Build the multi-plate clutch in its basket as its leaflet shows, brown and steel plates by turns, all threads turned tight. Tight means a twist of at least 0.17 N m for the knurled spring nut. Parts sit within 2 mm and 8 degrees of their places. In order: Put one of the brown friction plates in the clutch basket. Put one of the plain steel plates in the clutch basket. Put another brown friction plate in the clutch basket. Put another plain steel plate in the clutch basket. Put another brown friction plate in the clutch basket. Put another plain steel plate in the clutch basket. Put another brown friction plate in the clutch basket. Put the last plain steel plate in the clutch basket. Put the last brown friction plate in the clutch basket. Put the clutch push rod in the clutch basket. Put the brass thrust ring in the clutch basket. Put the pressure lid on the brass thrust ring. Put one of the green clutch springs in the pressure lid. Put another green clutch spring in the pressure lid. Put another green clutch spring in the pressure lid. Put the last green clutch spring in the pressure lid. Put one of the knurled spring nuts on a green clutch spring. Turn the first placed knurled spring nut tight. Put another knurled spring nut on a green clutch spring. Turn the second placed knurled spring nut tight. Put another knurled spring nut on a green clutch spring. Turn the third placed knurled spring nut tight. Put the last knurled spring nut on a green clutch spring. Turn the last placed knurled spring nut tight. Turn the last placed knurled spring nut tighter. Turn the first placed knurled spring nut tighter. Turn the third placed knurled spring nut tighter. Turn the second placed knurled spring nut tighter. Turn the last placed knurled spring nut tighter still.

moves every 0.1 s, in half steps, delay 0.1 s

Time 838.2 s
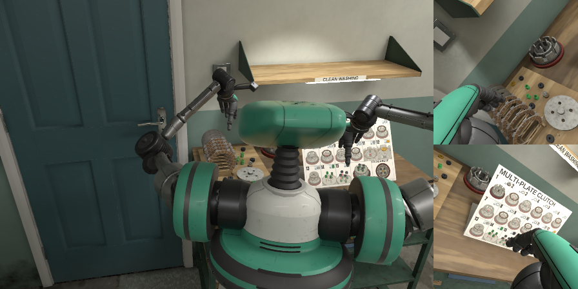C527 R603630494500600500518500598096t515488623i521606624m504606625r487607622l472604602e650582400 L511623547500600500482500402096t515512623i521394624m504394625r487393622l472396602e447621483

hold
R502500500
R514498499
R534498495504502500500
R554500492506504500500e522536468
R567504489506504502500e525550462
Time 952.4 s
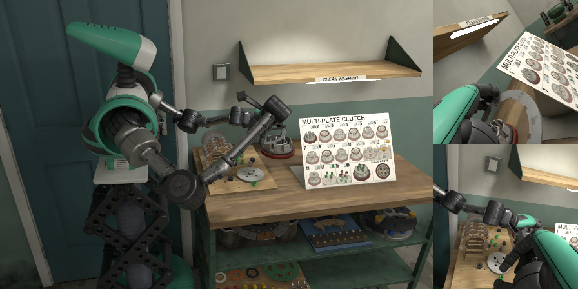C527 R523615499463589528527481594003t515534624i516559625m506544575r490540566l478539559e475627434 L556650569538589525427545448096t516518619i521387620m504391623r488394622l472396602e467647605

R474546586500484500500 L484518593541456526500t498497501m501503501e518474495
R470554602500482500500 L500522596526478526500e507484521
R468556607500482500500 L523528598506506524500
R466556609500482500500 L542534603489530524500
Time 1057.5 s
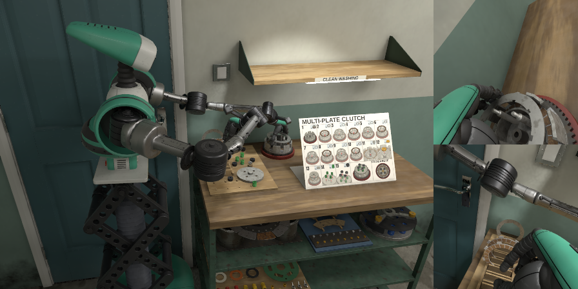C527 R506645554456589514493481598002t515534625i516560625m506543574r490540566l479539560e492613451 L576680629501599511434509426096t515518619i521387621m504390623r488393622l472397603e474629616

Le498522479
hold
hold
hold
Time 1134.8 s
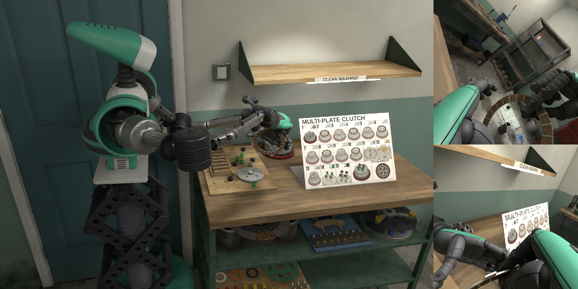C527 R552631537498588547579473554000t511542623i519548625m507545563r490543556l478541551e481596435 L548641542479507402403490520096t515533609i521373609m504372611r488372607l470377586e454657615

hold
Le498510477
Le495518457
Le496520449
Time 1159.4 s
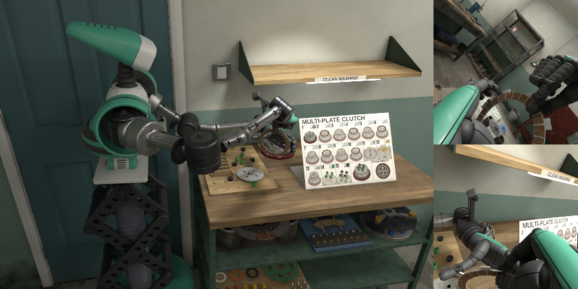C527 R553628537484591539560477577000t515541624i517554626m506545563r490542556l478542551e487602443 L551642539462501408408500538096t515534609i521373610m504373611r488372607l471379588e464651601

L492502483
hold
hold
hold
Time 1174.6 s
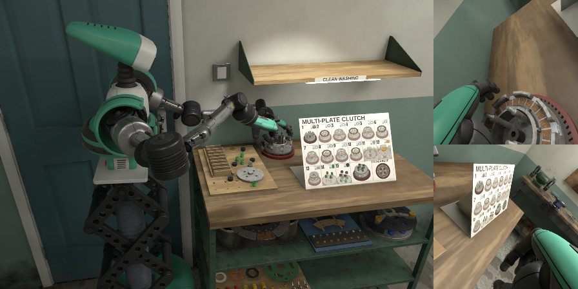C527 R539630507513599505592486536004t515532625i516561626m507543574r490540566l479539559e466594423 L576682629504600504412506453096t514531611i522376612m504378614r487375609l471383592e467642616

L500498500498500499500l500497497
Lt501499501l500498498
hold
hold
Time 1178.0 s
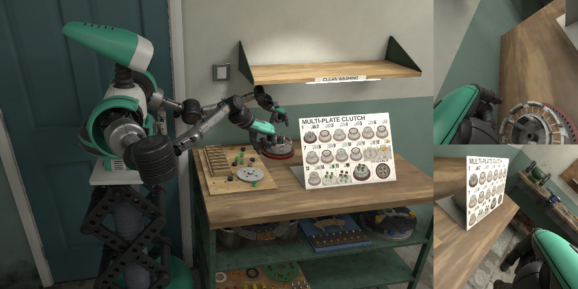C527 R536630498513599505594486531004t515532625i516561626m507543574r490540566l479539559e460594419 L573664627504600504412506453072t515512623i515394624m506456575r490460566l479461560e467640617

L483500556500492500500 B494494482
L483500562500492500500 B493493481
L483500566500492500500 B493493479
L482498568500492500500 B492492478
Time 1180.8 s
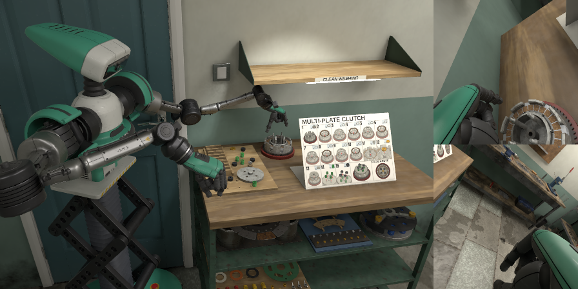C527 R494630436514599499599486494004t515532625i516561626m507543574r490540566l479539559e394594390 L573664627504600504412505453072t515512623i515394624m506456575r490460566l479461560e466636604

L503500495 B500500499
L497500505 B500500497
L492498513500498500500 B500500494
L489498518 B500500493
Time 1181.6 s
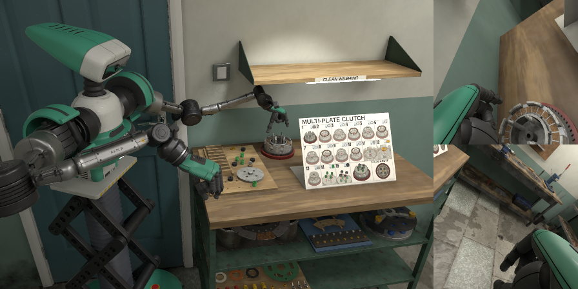C527 R492630433514599499599486492004t515532625i516561626m507543574r490540566l479539559e390594390 L573664626504600504412505453072t515512623i515394624m506456575r490460566l479461560e467636604

L477500539500494500500e479500526 B500499486
L474500542500494500500 B500499484
L470496543500494500500 B500500483
L469500546500492500500 B501500482
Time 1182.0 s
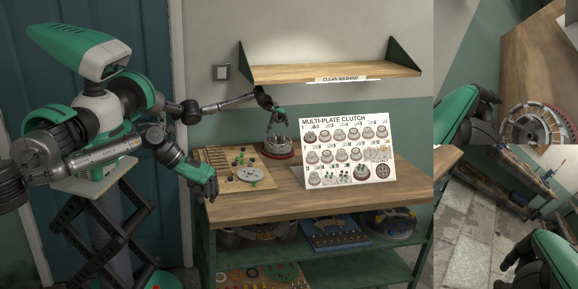C527 R488630428514599498598486487004t515532625i516561626m507543574r490540566l479539559e385594390 L573664626504600504412506453072t515512623i515394624m506456575r490460566l479461560e467637606

L471500550500492500500 B501499481
L468502553500492500500 B501499480
L465498555500492500500 B501499479
L462498558500492500500 B501499478
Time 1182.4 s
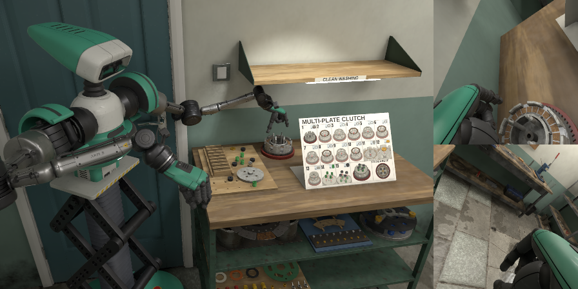C527 R483630423514599498597486482004t515532625i516561626m507543574r490540566l479539559e378594390 L573665626505600504412506453072t515512623i515394624m506456575r490460566l479461560e467638607

L461498560500490500500 B501499477
L462500560501490502500 B501500477
L462500561501490502500 B501500476
L460500565500490500500 B501499475
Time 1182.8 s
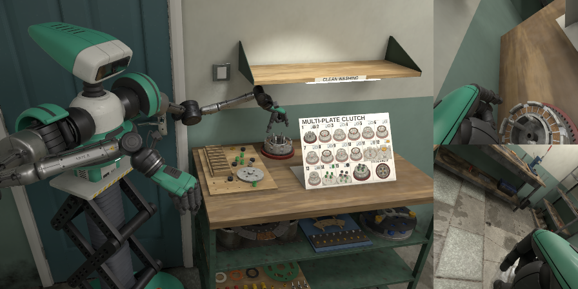C527 R477630416514599497596486475004t515532625i516561626m507543574r490540566l479539559e370594390 L573664626504600504412506453072t515512623i515394624m506456575r490460566l479461560e467638608

L459500567500490500500 B501499475
L457498565500490500500 B501499475
L458498565501490502500 B500499475
L457500567501490502500e467502525 B501499474
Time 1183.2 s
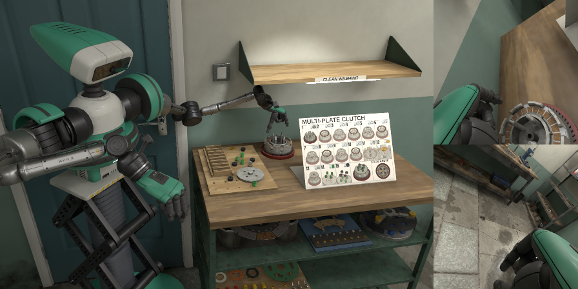C527 R470630410513599496594486468004t515532625i516561626m507543574r490540566l479539559e361594392 L573664626505600504412506453072t515512623i515394624m506456575r490460566l479461560e467639608

L459500568502490499500 B501499474
L459498567502490499500 B501499475
L459500566501490502500 B501499475
L458498566501490502500 B501499475
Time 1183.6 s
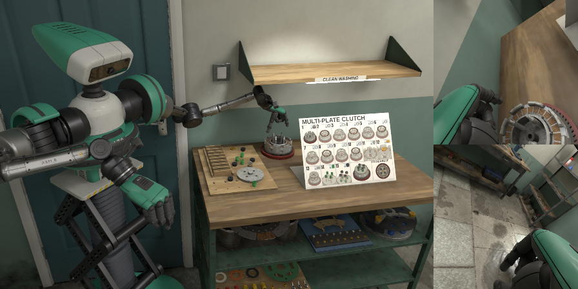C527 R462630404513599495591486461004t515532625i516561626m507543574r490540566l479539559e352594394 L573664627505600504412506453072t515512623i515394624m506456575r490460566l479461560e467641606

L460500564500488500500 B501499475
L462500562500490500500 B501499476
L462500561501490502500 B501499477
L464500558501490502500 B501499477
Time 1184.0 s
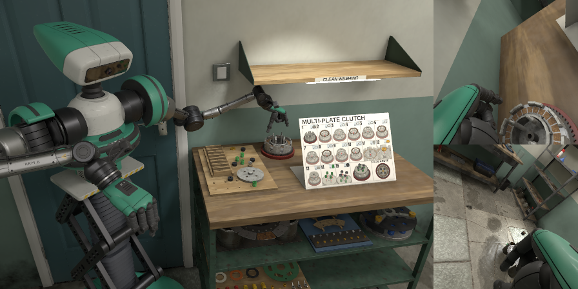C527 R453630398512599494588486455004t515532625i516561626m507543574r490540566l479539559e344594396 L573664626505600504412506453072t515512623i515394624m506456575r490460566l479461560e469643602

L463500557500490500500 B500500478
L465500555500492500500 B500500479
L466498553501492502500e478502513 B501499480
L468500551501492502500 B501499481
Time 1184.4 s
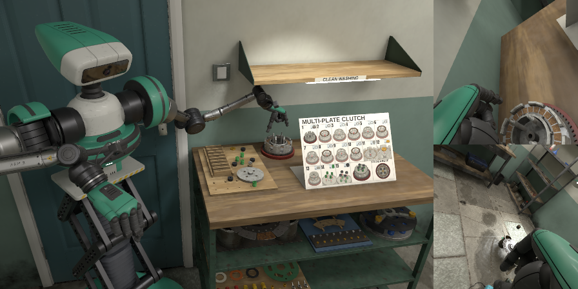C527 R446630394512599493585486449004t515532625i516561626m507543574r490540566l479539559e336594399 L573664627505600504412506453072t515512623i515394624m506456575r490460566l479461560e470645599

L471498544502492499500 B501499482
L474498542500494500500 B501500483
L477500541500494500500 B501499484
L479500538500494500500 B500500486
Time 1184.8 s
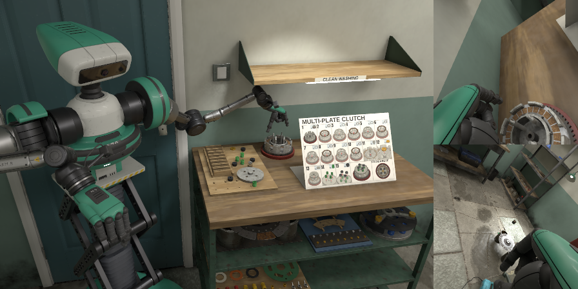C527 R440630391512599493582486445004t515532625i516561626m507543574r490540566l479539559e330594402 L573664626505600504412506453072t515512623i515394624m506456575r490460566l479461560e471645596

L478502533501494502500 B500499487
L480498530 B500500488
L484500527500496500500 B501500490
L487498522 B501500492
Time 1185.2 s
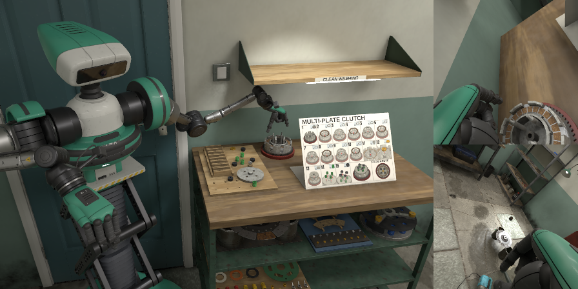C527 R436630389511599492580486442004t515532625i516561626m507543574r490540566l479539559e326594404 L573664626504600504412506453072t515512623i515394624m506456575r490460566l479461560e472646594

L489500518500496500500 B500499493
L492500512 B500500494
L492498510
L495500507 B500500498
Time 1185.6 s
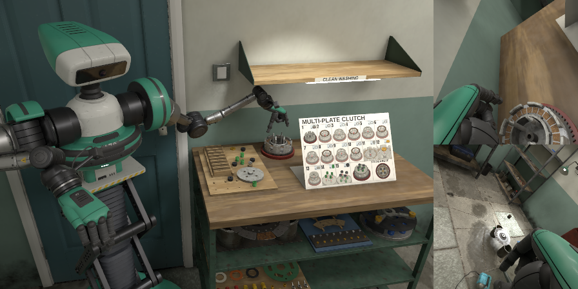C527 R433630388511599492579486440004t515532625i516561626m507543574r490540566l479539559e323594405 L574664626505600504412506453072t515512623i515394624m506456575r490460566l479461560e473646592

hold
hold
hold
E504500
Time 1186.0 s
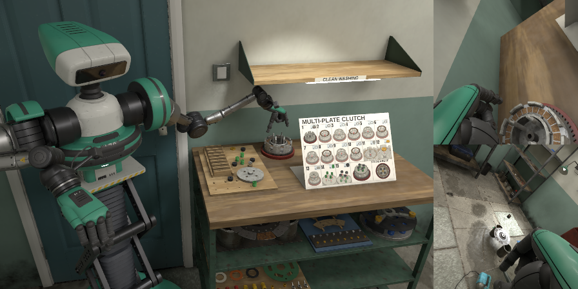C527 R433630388511599492579486440004t515532625i516561626m507543574r490540566l479539559e323594406 L573664626504600504412506453072t515512623i515394624m506456575r490460566l479461560e473646592

E521502
E550505
E584509
E615512
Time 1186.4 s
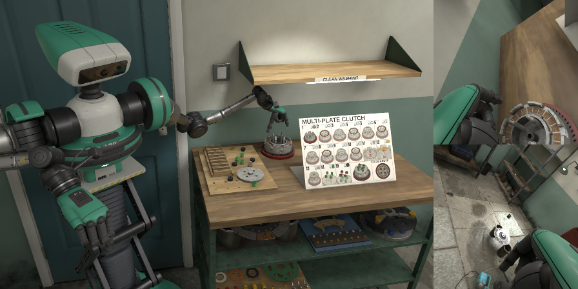C527 R433630388511599492579486440004t515532625i516561626m507543574r490540566l479539559e323594406 L574664626504600504412506453072t515512623i515394624m506456575r490460566l479461560e473646592

E638514
E652516
E655516
E647515
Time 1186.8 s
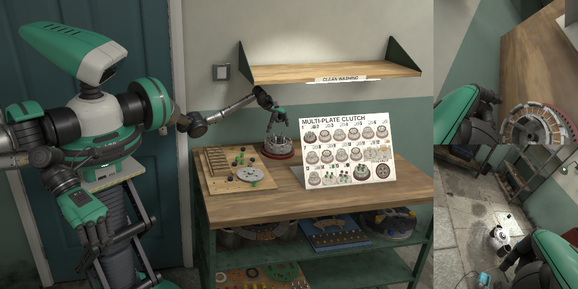C527 R433630388511599492579486440004t515532625i516561626m507543574r490540566l479539559e323594406 L573664626504600504412506453072t515512623i515394624m506456575r490460566l479461560e473646592

E628513
E600510
E564507
hold
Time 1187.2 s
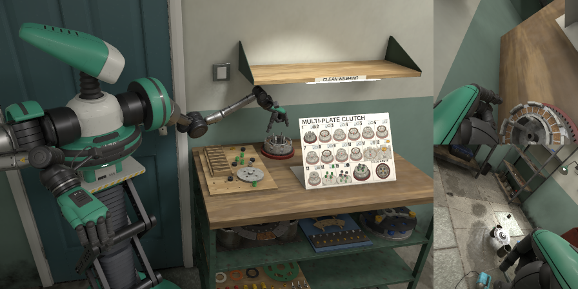C527 R433630388511599492579486440004t515532625i516561626m507543574r490540566l479539559e323594406 L574664626504600504412506453072t515512623i515394624m506456575r490460566l479461560e473646592

hold
hold
hold
hold
hold
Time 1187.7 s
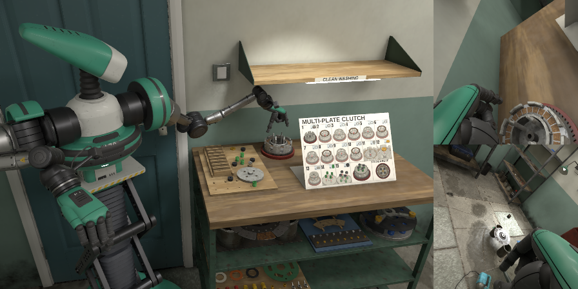C527 R433630388511599492579486440004t515532625i516561626m507543574r490540566l479539559e323594406 L573664626504600504412506453072t515512623i515394624m506456575r490460566l479461560e473646592

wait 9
L484496488509502493500t500499500i500501500
L466494470517506487500t500494502i500506502
L442496449527510481500t500489501i500511501
L425502431534512483500t500486500i500515498
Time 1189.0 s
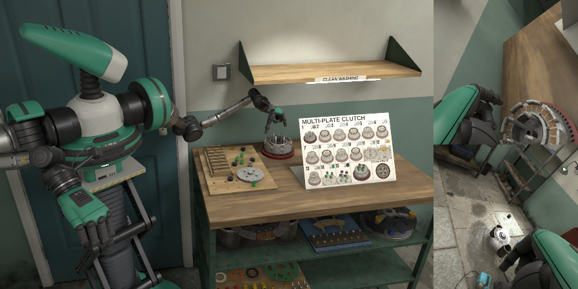C527 R433630388511599492579486440004t515532625i516561626m507543574r490540566l479539559e323594406 L569664622511599512411515457067t515509624i515398625m506456575r490460566l479461560e467651592

L419522421533512499500t500489498i500512496
L423540419529508518500t500491493i500511488
L427556419526506530500t500489486i501512485e449510500
L431562421524504533500t500490485i501510488e463502503
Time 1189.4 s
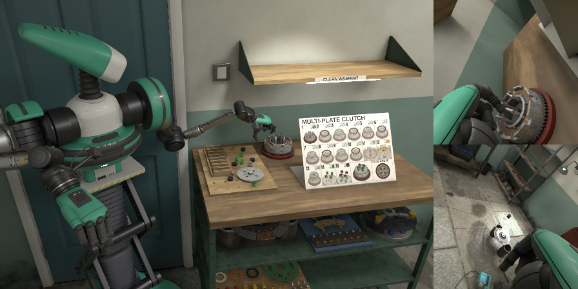C527 R432630388511599492579486440004t515532625i516561626m507543574r490540566l479539559e323594406 L553669607511593534408522468040t516492620i515418616m506456574r490460566l479461560e448661588

L432562422523502535500t501490489i502510494
L435556426522502534500t501491495i501504499
L448546443517502529500t500497498i500501499m500500499r500500499l500500499
L466532463511502521500i500502500m500501500r500501500l501500500
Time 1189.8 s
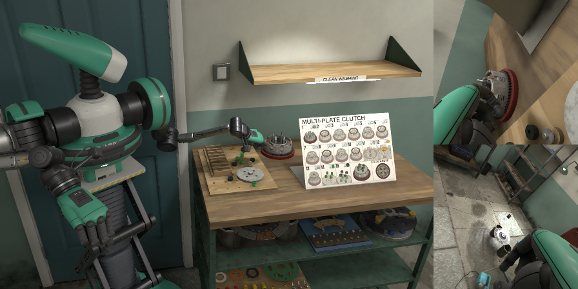C527 R433630388511599492579486440004t515532625i516561626m507543574r490540566l479539559e323594406 L538681592491587549404506472023t517479607i517428608m506456574r490460566l479461560e442662588

L485516482505500510500t500498500r500500501l501500500
L494506494r500500501
Lt501497500
L499500502499500502500t500499500i500501500r500500499
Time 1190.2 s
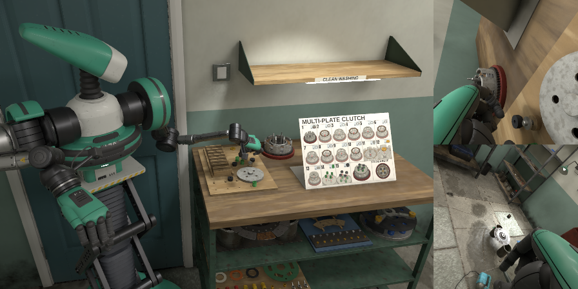C527 R433630388511599492579486440004t515532625i516561626m507543574r490540566l479539559e323594406 L535684589486584552404501473019t516478606i517430607m506457574r490460566l479461560e442662588

Lt500497499i500504499m500499498r500500498l500500498
Lt500501500i500501500m500499500r500500499l499500500
Lt501499500i500499500r500500501l500500501
Lm500500501r500500501l500500501
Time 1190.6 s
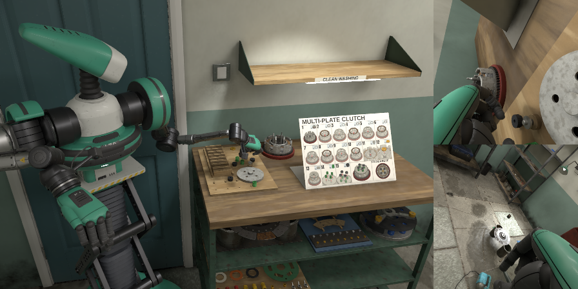C527 R433630388511599492579486440004t515532625i516561626m507543574r490540566l479539559e323594406 L535684589485584552404500473017t517476606i517432607m506456574r490460565l478461559e442662588

Lt500499500
hold
L502500501
hold
hold
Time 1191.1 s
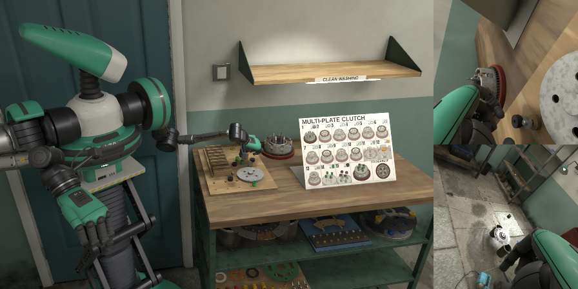C527 R433630388511599492579486440004t515532625i516561626m507543574r490540566l479539559e323594406 L535684589485584552404500473017t517475606i517430607m506456574r490460566l479461560e442662588

hold
L503512499
L505524499
L505534499
L505536499e497500501
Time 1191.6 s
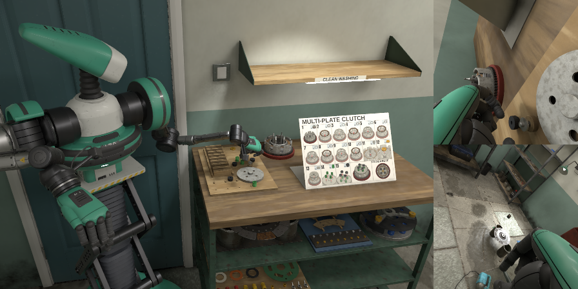C527 R433630388511599492579486440004t515532625i516561626m507543574r490540566l479539559e323594406 L536686589485584552404500473017t517475606i517430607m506456574r490460566l479461560e442663587

L503532499
L502520501
hold
L500502500
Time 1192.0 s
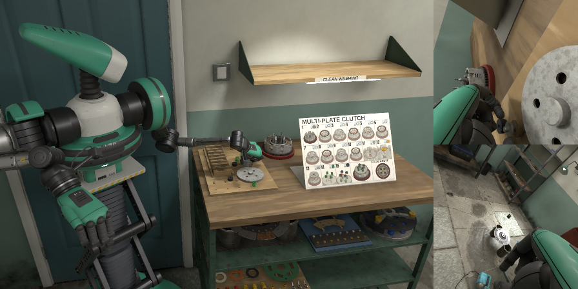C527 R433630388511599492579486440004t515532625i516561626m507543574r490540566l479539559e323594406 L537693589485584552404500473017t517475606i517430607m506456574r490460566l479461560e441663587

hold
hold
Lt500495500i500505500
hold
Li501505500
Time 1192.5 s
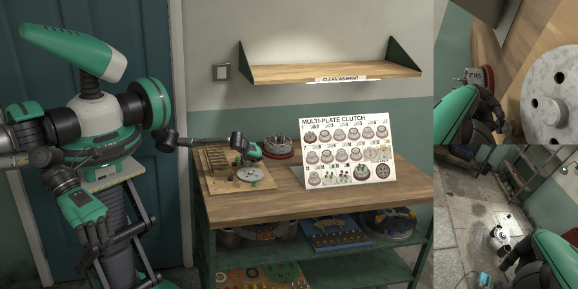C527 R433630388511599492579486440004t515532625i516561626m507543574r490540566l479539559e323594406 L537693589485584552404500473016t517474606i517431607m506456574r490460566l479461560e441663587

Li501505500
Li500505500
Lt500498500i500505500
Li500505500
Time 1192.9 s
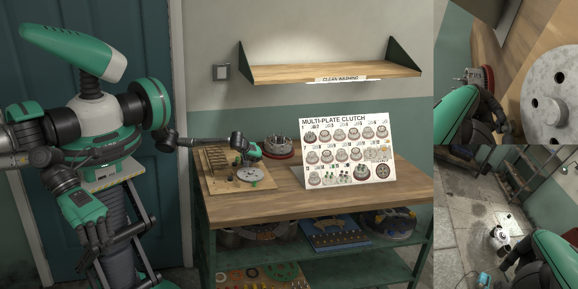C527 R433630388511599492579486440004t515532625i516561626m507543574r490540566l479539559e323594406 L537693589485584552404500473008t517470606i518438608m506456574r490460566l479461560e441663587

Lt501500500i500501500
L500500500502500501500t501498498i501502498m500500498r500499498l500500498
Lm500500497r500500497l501500497
Lt500496499i500504499m500500497r500500497
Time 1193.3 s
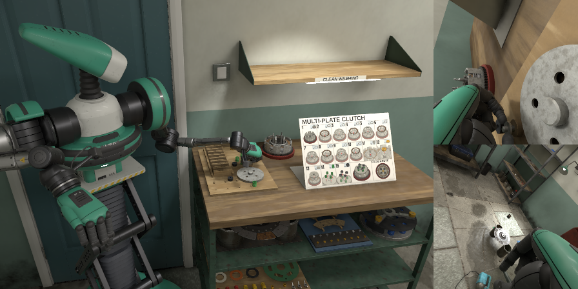C527 R433630388511599492579486440004t515532625i516561626m507543574r490540566l479539559e323594406 L537693589485584553404500473007t517470606i518439608m506456573r490460565l478461559e441663587

Li500504499m500500497r500500497l501499497
Lm500500497r500500497
Li501505498m500500497r500500497l500500498
Lm500500497r500500497l500500498
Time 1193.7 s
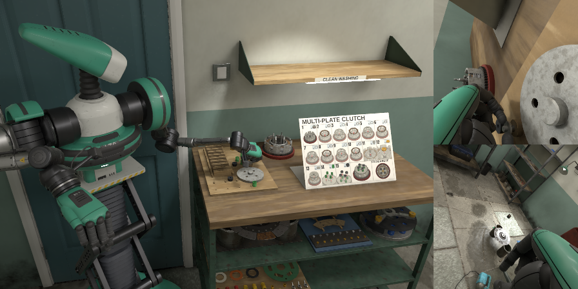C527 R432630388511599492579486440004t515532625i516561626m507543574r490540566l479539559e323594406 L536693589485584553404500473006t517469607i518439608m506456569r490460561l479460555e441663587

L500500500m500500497r500499498
L500496500r500499498l500499498
L501490503m500499498
L501480503498500499500
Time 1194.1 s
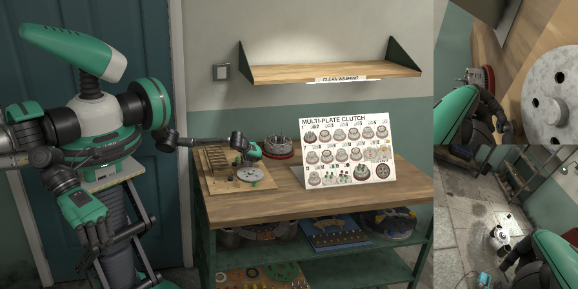C527 R433630388511599492579486440004t515532625i516561626m507543574r490540566l479539559e323594406 L536692589485584553404500473006t517469607i518440608m506456566r490459558l479460553e441663587

L504464505i500504498r499499499
L509448512499500502500t500498498i500503498m500500501r499499500l500500501
L524442531500500507500m500501502r500500501
L541444552502500513500r500500502l500500502
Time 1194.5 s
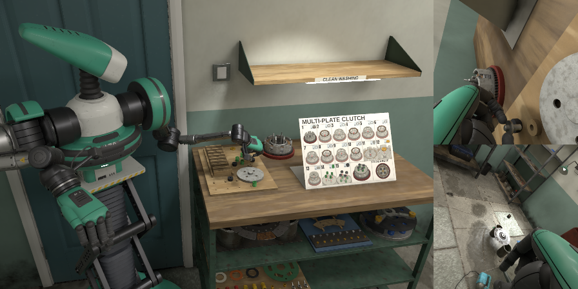C527 R432630388511599492579486440004t515532625i516561626m507543574r490540566l479539559e323594406 L538684591484584552404499473006t518468607i518440608m506455565r490458558l478459553e443662588

L557450572501500514500t500499499m500500502
L565452581501504510500e564464522
L568454585500510500500e547462523
L571456584499518490500i501504498
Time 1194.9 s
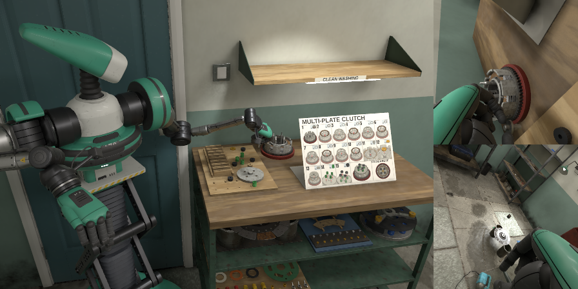C527 R433630388511599492579486440004t515532625i516561626m507543574r490540566l479539559e323594406 L550673606478582553404491474006t518468607i518439608m506456567r490458560l478459554e456656591

L572462583498520485500t500498498
L576472579497518482500m500500499r500500499l501500499
L577488570498516487500i501505498m500500498
L573506558501516494500r500499498l500500498
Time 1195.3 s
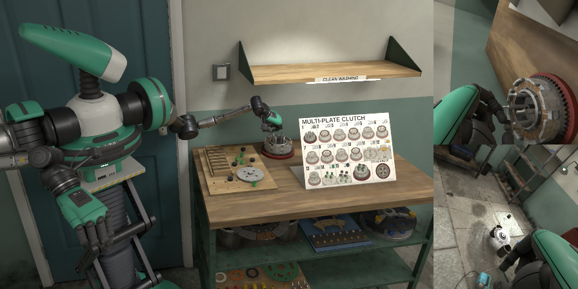C527 R432630388511599492579486440004t515532625i516561626m507543574r490540566l479539559e323594406 L566667622493585552401500487006t518468606i518439608m506456567r490458559l478459554e464650594

L557526541504514498500m500500498
L535542523503510499500
L515552509
L503554502
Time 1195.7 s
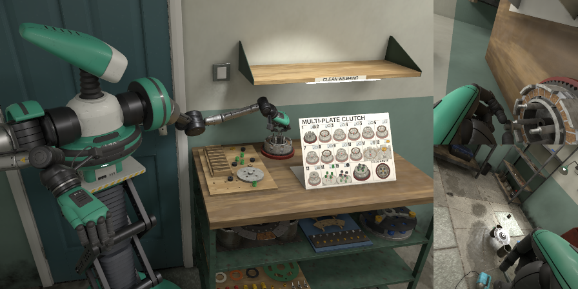C527 R433630388511599492579486440004t515532625i516561626m507543574r490540566l479539559e323594406 L576672630497584554400500495006t518468606i518439608m506456565r490458558l478459552e471645594

L499548502
L500534500
L500518500
L498506499
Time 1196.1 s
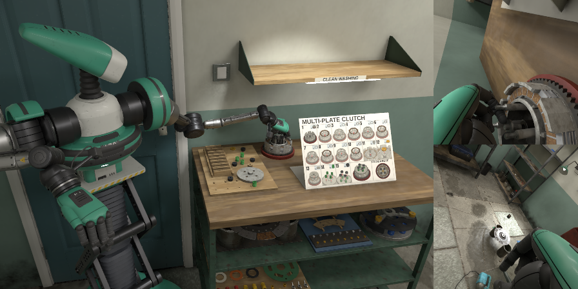C527 R433630388511599492579486440004t515532625i516561626m507543574r490540566l479539559e323594406 L576681630498584554400501495006t518468606i518439608m506456564r490458558l478459552e470648593

L498502499
hold
hold
L499498502500500496500
L498496503501500491500
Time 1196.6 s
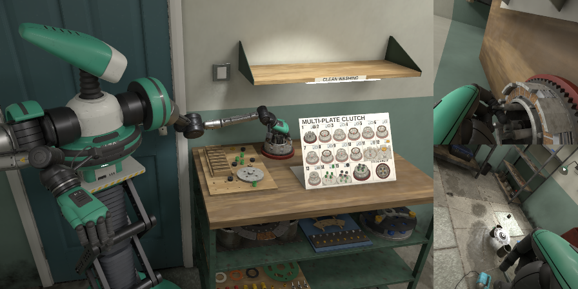C527 R433630388511599492579486440004t515532625i516561626m507543574r490540566l479539559e323594406 L576682630498584554400501495006t518468606i518439608m506456564r490458558l478459552e470648593

L497496505499502490500
L498494503499502490500
hold
hold
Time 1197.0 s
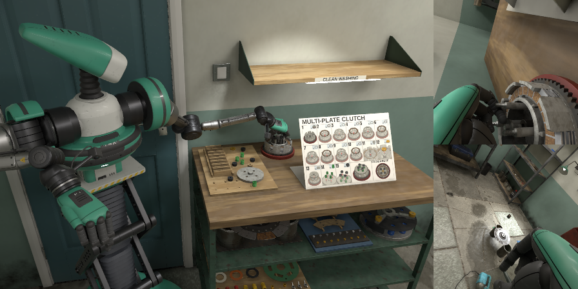C527 R433630388511599492579486440004t515532625i516561626m507543574r490540566l479539559e323594406 L576681631504584554400507496006t518468606i518439608m506456564r490458558l478459552e467650593

hold
L500502500498500499500t499498499i501505497
L500506500496498500500
L499512502
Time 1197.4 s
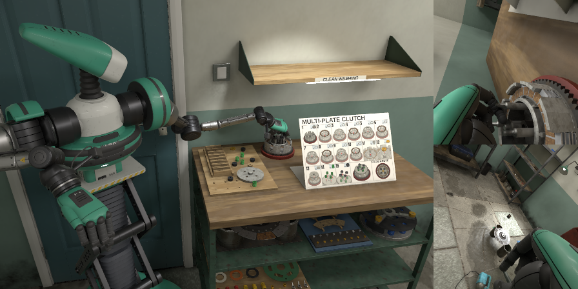C527 R433630388511599492579486440004t515532625i516561626m507543574r490540566l479539559e323594406 L576681631505585553400508496006t518468606i518439608m506456564r490458558l478459552e467650593

L500512500t499499499i501504498m500500501
L500512500m500500502r500501501l501500501
L500508500i500504498r500501502l501500502
L500504500m500500502
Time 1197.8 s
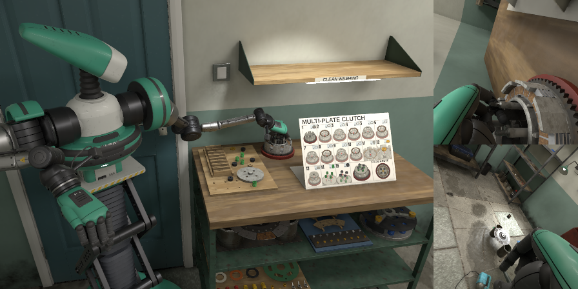C527 R433630388511599492579486440004t515532625i516561626m507543574r490540566l479539559e323594406 L576684631504585552400508495006t517468607i519440608m506456566r490458558l478459553e467651592

hold
L500500500
hold
Li501502499
Lt500500499i500501500
